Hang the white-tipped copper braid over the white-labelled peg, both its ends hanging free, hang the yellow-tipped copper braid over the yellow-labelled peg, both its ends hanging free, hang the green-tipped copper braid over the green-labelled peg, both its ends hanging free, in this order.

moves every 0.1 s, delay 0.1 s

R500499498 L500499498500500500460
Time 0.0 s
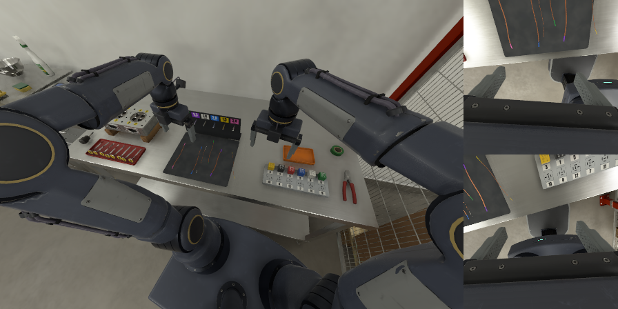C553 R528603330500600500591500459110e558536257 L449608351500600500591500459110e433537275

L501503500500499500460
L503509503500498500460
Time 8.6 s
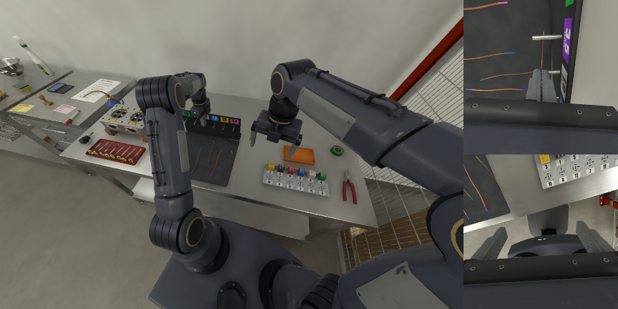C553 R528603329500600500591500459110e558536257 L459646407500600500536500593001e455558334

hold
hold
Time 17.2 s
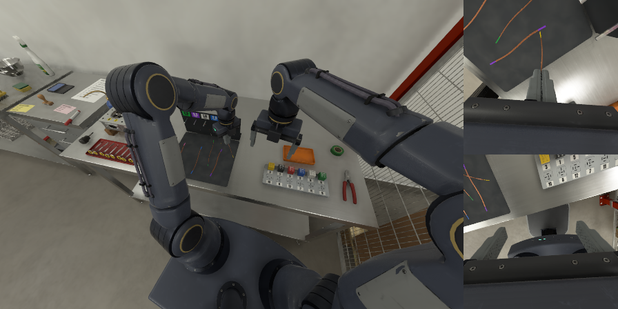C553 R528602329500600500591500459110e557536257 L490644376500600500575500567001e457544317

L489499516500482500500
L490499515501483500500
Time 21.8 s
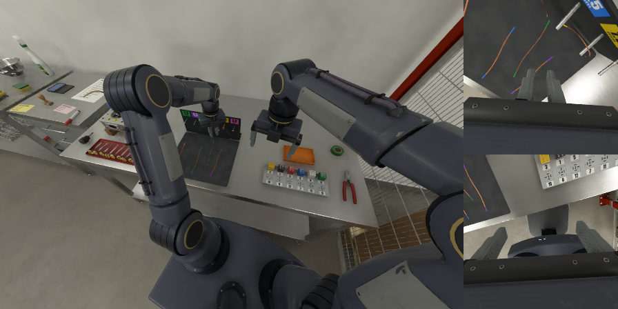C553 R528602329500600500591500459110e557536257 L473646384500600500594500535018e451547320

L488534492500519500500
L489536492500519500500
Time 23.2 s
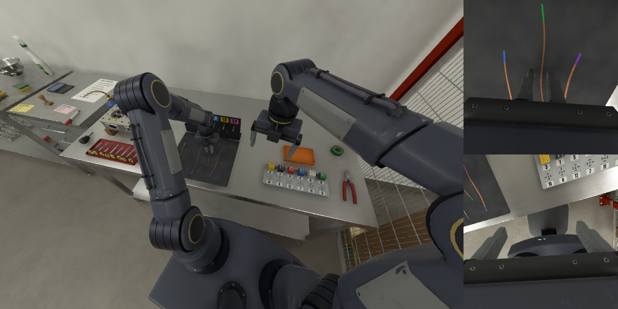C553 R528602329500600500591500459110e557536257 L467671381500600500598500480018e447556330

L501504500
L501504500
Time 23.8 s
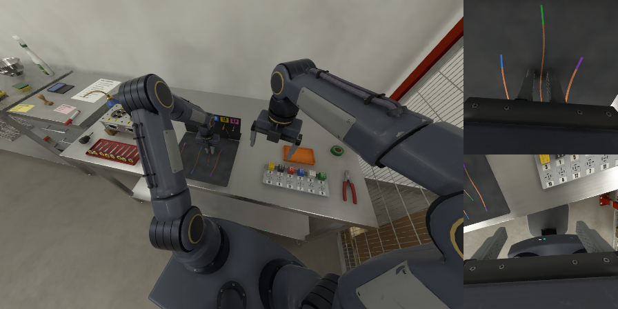C553 R528602329500600500591500459110e557536257 L467674381500600500598500480018e447557332

L500499499
hold
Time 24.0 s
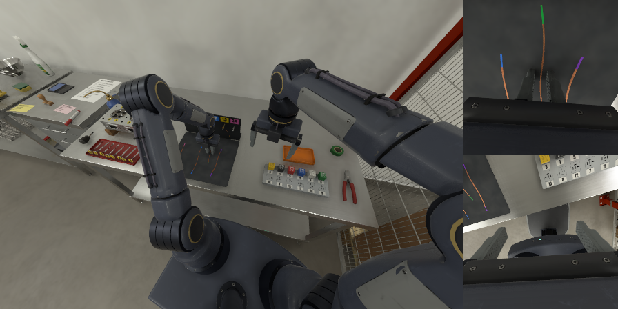C553 R528603330500600500591500459110e557536257 L467674381500600500598500480018e447557332

L501499499
hold
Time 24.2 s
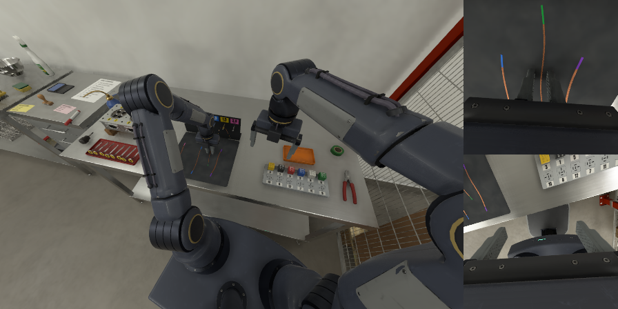C553 R528603329500600500591500459110e557536257 L467674381500600500598500480018e447557332

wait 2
L500499499500500500490
hold
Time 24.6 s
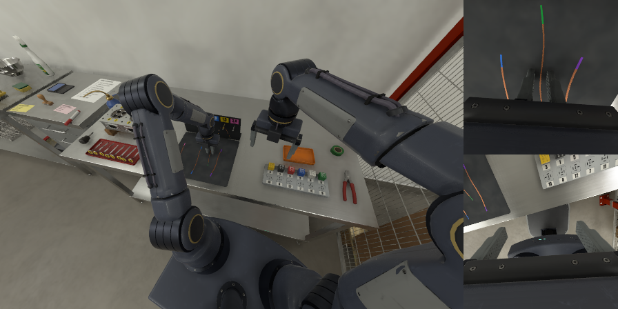C553 R528602329500600500591500459110e557536257 L467674381500600500598500480018e447557332

hold
hold
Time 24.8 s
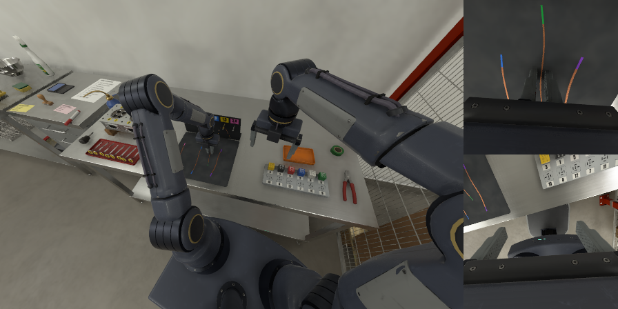C553 R528602329500600500591500459110e557536257 L467674381500600500598500480006e447557332

L501499499
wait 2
L500499499500500500497
hold
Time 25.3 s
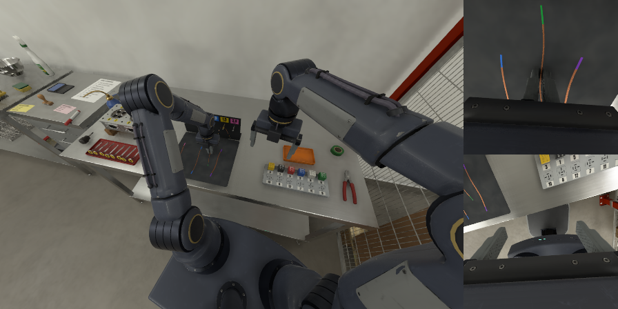C553 R528602329500600500591500459110e557536257 L467674381500600500598500480006e447557332

hold
hold
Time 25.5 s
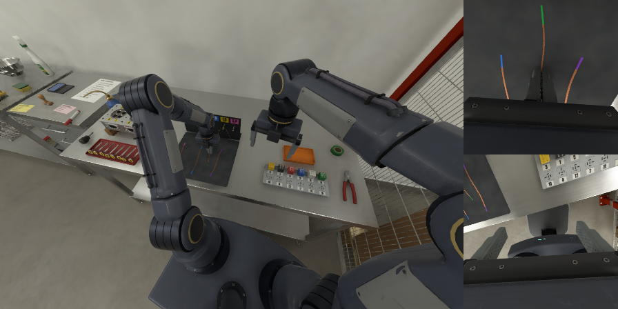C553 R528602329500600500591500459110e557536257 L467674381500600500598500480001e447557332

hold
L501497499
L501493499
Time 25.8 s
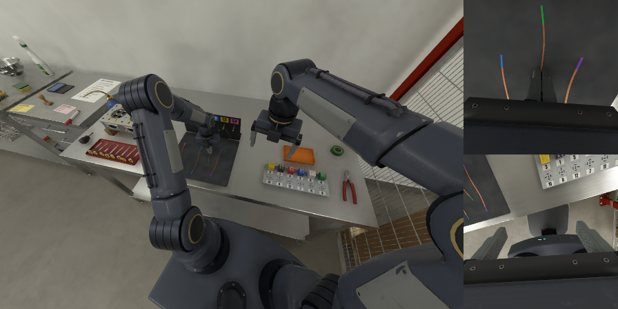C553 R528603329500600500591500459110e557536257 L467674381500600500598500480001e447557332

L501485499501498500500
L500477498500494500500
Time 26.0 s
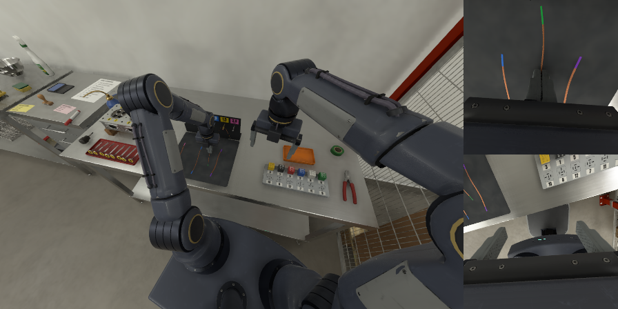C553 R528603329500600500591500459110e557536257 L467670381500600500598500483001e447556330

L499470499500489500500
L497465501500484500500
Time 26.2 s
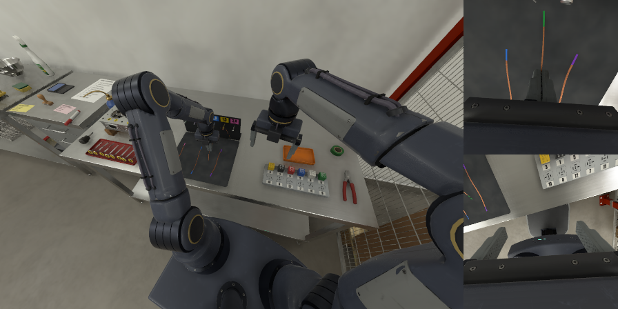C553 R528602329500600500591500459110e557536257 L467665381500600500599500489001e447553327

L493463503500482500500
L488465505500482500500
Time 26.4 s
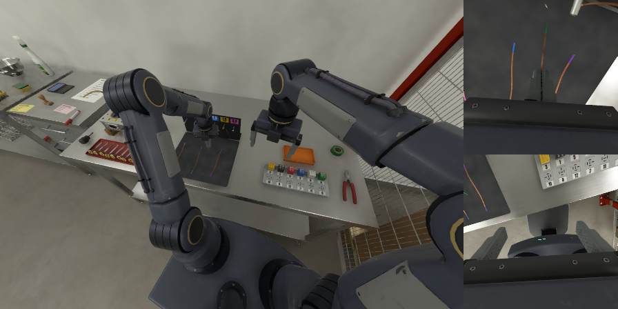C553 R528602329500600500591500459110e557536257 L465655382500600500600500507001e446550323

L484468507500482500500
L481473508500482500500
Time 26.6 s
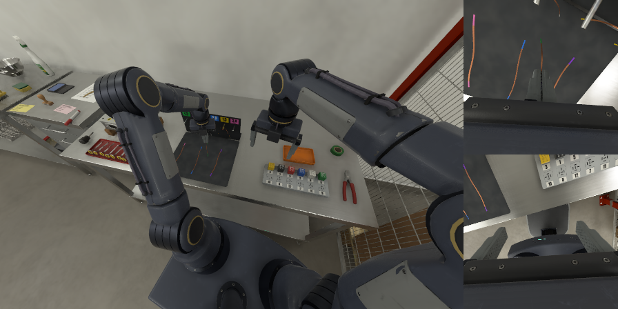C553 R528602329500600500591500459110e557536257 L461648384500600500598500520001e445548320

L479481509500482500500
L479487510500481500500
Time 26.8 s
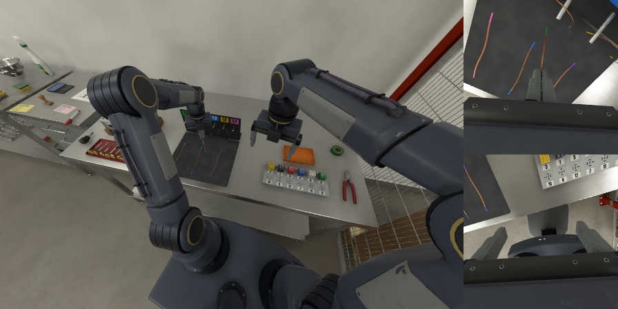C553 R528602329500600500591500459110e557536257 L456645387500600500594499534001e445547319

L480493509500482501500
L480497509500482501500
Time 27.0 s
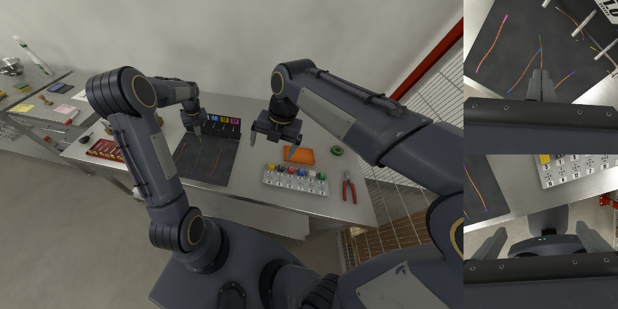C553 R528603329500600500591500459110e558536257 L453644388500600500590500544001e445548319

L479499509500482500500
L479500509500482500500
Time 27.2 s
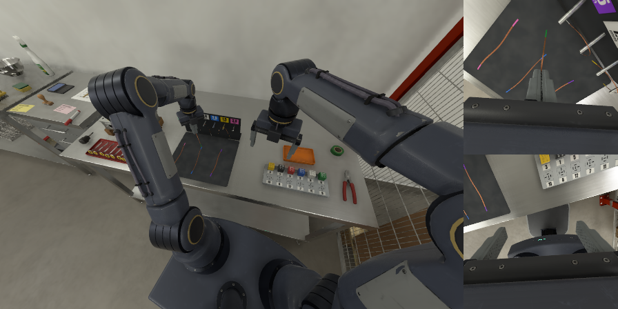C553 R528603329500600500591500459110e558536257 L448644391500600500583500556001e444549321

L480500509500482500500
L480499509500482500500
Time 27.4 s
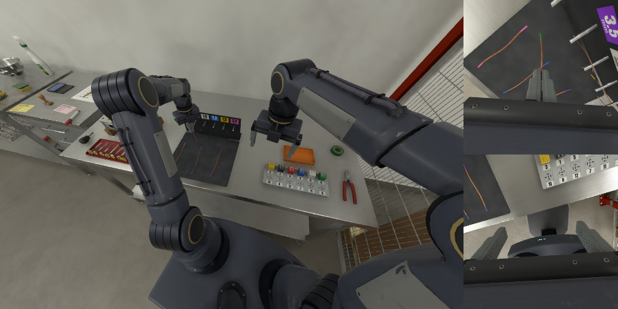C553 R528603329500600500591500459110e558536257 L444644393500600500575500567001e444550322

L479498509501481500500
L480499509501482500500
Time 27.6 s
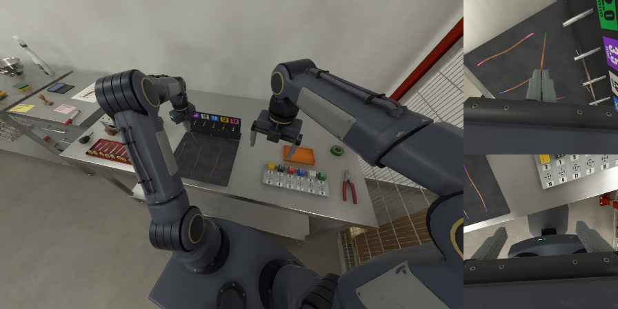C553 R528603329500600500591500459110e558536257 L439644395500600500564500577001e443551324

L482499511500482500500
L485499514500482501500
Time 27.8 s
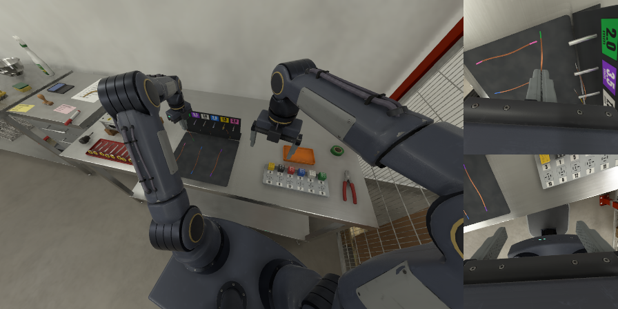C553 R528602329500600500591500459110e558536257 L434644398500600500552500585001e443553326

L491499518500485501500
L497499523500488500500
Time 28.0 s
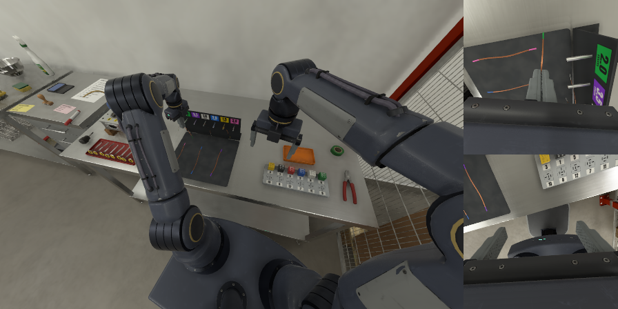C553 R528602329500600500591500459110e558536257 L432644403500600500540501592001e444556330

L502500524501493500500
L504502523501497500500
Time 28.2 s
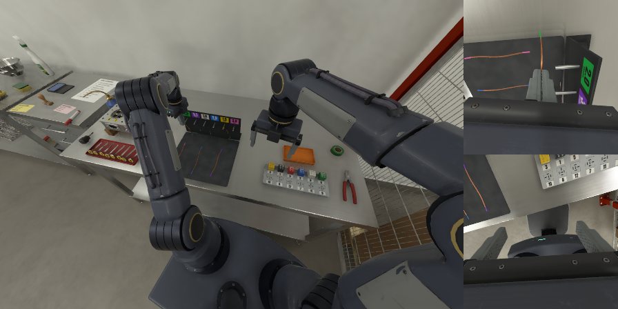C553 R528603329500600500591500459110e558536257 L432644407500600500536500593001e445560334

L505503519
L504504512
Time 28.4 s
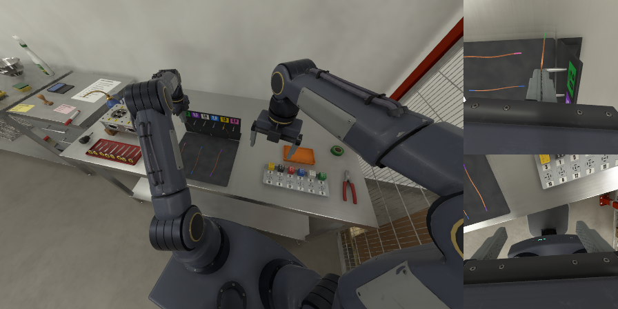C553 R528603329500600500591500459110e558536257 L433645413500600500535500594001e446564337

L502502505
L501500501
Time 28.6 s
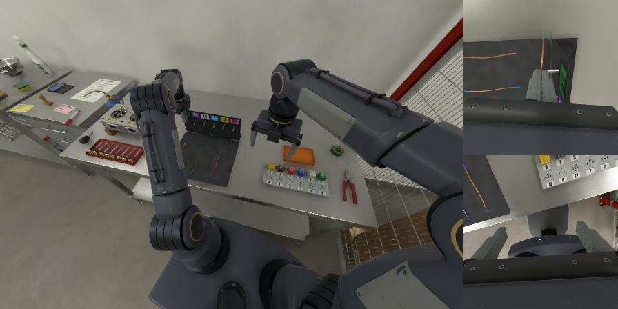C553 R528602329500600500591500459110e558536256 L433646414500600500535500594001e446565339

hold
hold
hold
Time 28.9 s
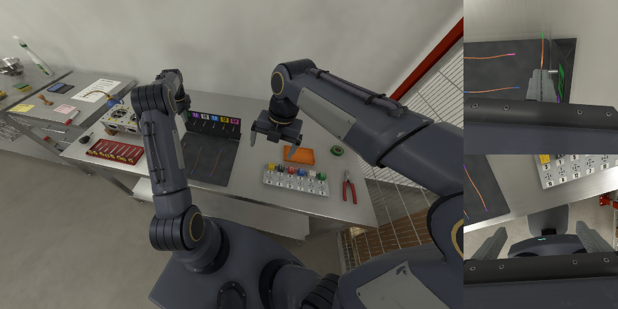C553 R528602329500600500591500459110e558536257 L434646414500600500536500593001e446566339

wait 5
L500499499500500500508
hold
hold
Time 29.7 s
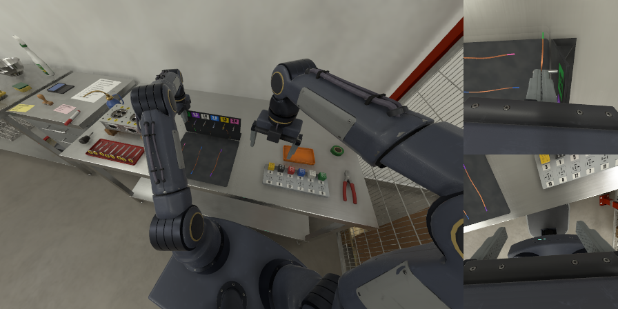C553 R528602329500600500591500459110e558536257 L433646414500600500536500593001e446566339

hold
L501494498
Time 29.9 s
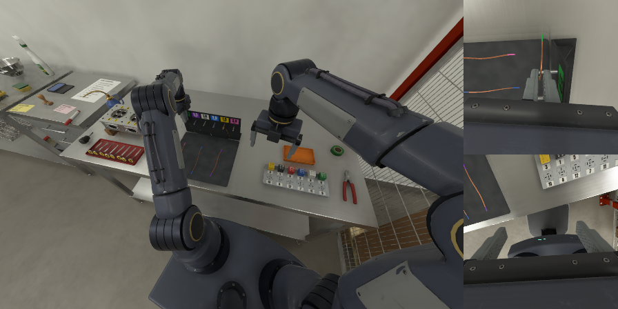C553 R528602329500600500591500459110e558536257 L433646414500600500536500593007e446566339

L501486498
L500478498
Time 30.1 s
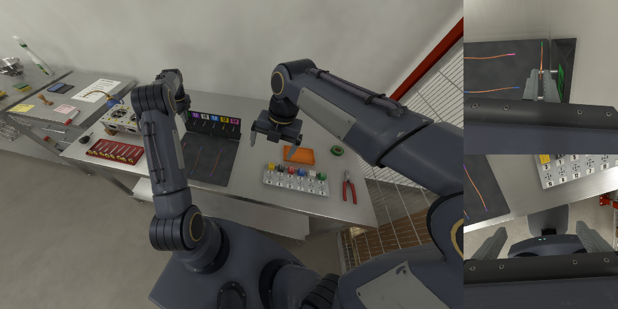C553 R528603329500600500591500459110e558536257 L434644414500600500536500593007e446565338

L500473497
L500473490
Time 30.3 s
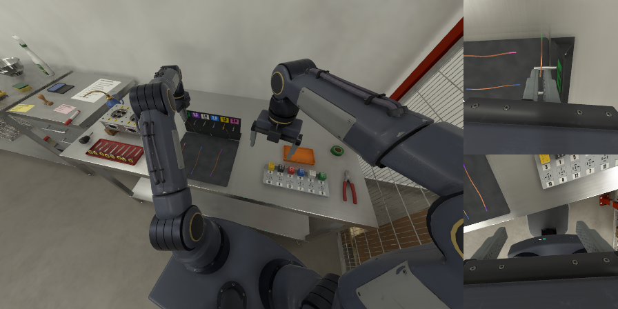C553 R528602329500600500591500459110e558536257 L433639414500600500536500593007e446563337

L500474481
L502472470500500500538
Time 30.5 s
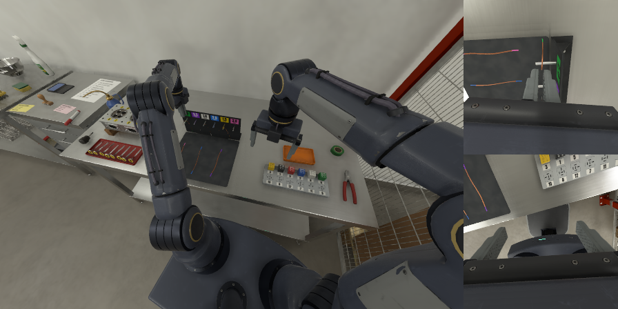C553 R528603329500600500591500459110e558536257 L433634411500600500536500593007e446559333

L505470461
L509469458
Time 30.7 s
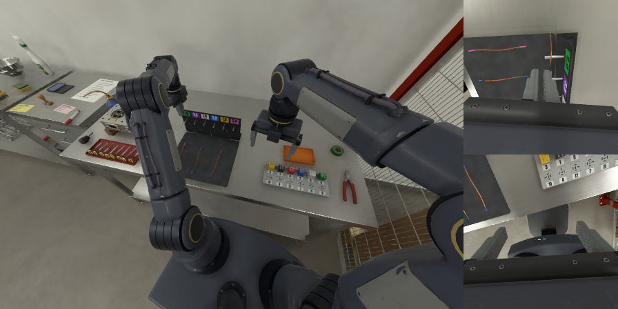C553 R528602329500600500591500459110e558536256 L434628404500600501536499593007e445552325

L512468460
L514471466
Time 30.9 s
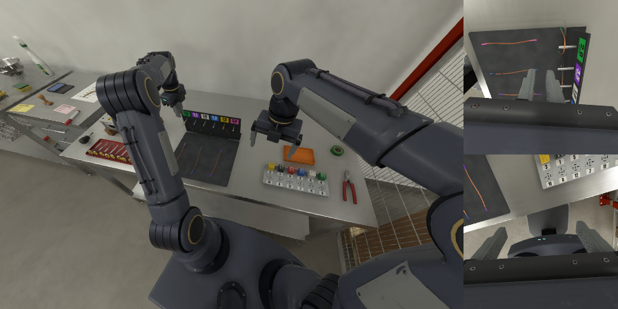C553 R528602329500600500591500459110e558536257 L437619393500600501536499593038e445546316

L514476473
L512483481
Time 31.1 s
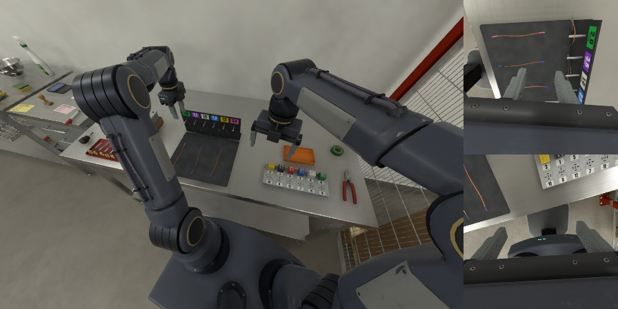C553 R528602329500600500591500459110e558536257 L440614388500600501536499593045e444542309

L508489487
L505493492
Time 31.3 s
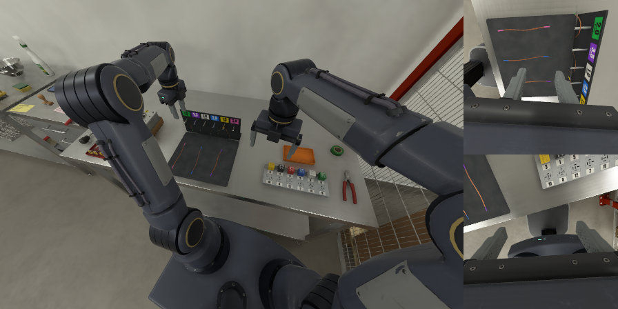C553 R528603329500600500591500459110e558536257 L442611385500600501536500593045e443541307

hold
hold
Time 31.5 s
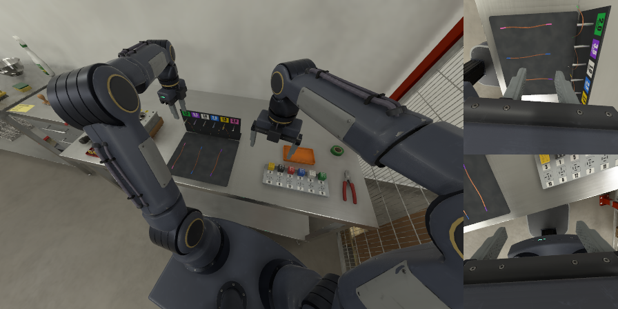C553 R528602329500600500591500459110e557536257 L442611384500600500535500593045e443541306

hold
hold
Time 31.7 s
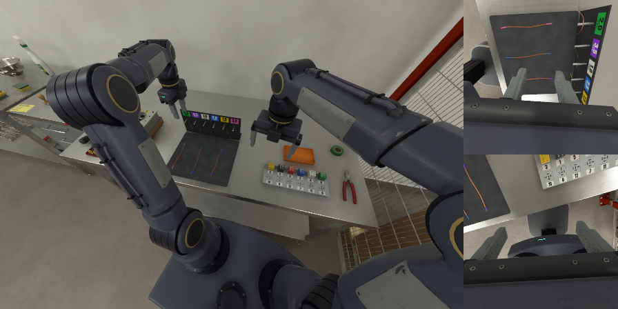C553 R528603329500600500591500459110e558536257 L442611384500600500536500593045e443541306

hold
hold
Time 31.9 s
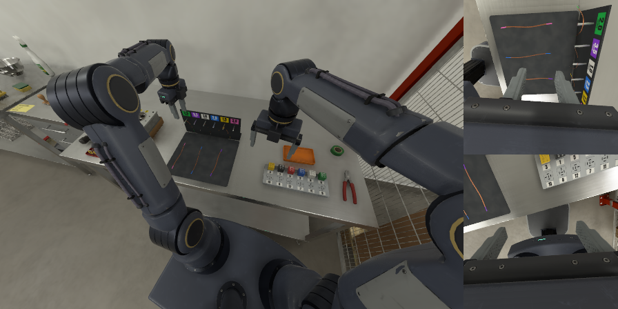C553 R528602329500600500591500459110e558536257 L442611384500600500536500593045e443541306

hold
hold
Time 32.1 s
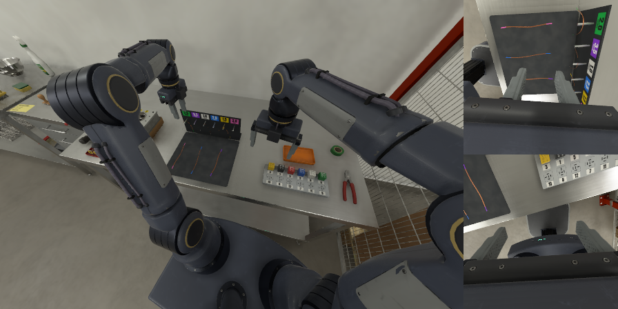C553 R528603329500600500591500459110e558536257 L442611384500600500536500593045e443541306

hold
hold
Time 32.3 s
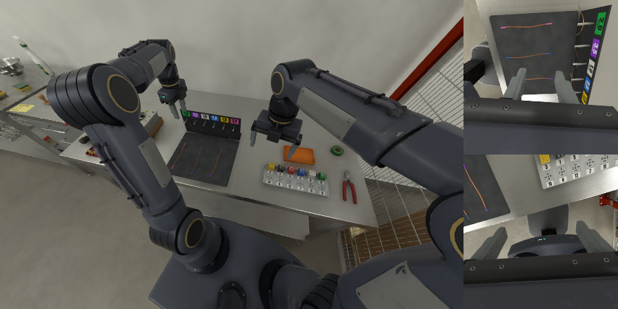C553 R528602329500600500591500459110e558536257 L442611384500600500536500593045e443541306

hold
hold
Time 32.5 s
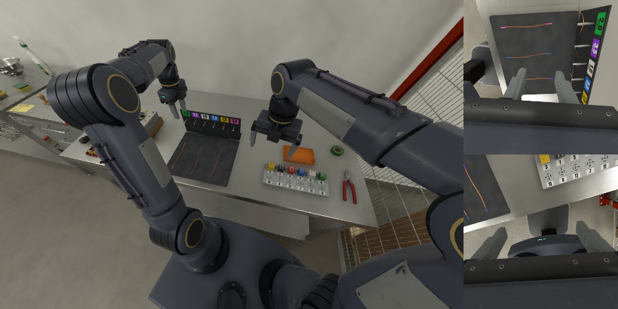C553 R528602329500600500591500459110e558536257 L442611384500600500536500593045e443541306

hold
hold
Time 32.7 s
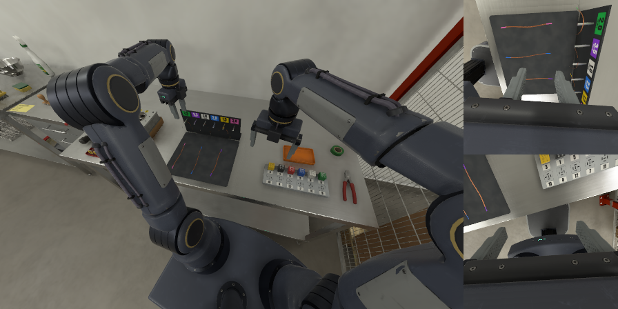C553 R528602329500600500591500459110e558536257 L442611384500600500536500593045e443541306

hold
hold
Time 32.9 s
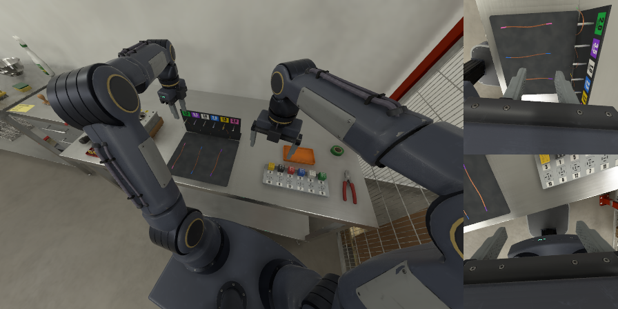C553 R528602329500600500591500459110e558536257 L442611384500600500536500593045e443541306

done
